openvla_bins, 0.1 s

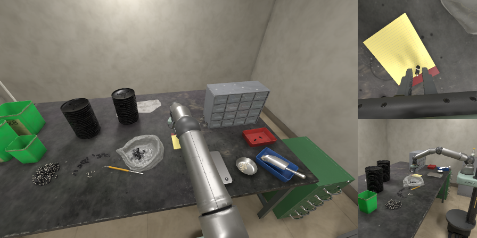R -15 100 1045, 1 75 66, -96 -17 21, 18. Base. Camera 789, 0 -77 -64

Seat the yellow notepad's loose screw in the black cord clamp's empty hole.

128 129 128 127 138 137 41 128 128 128
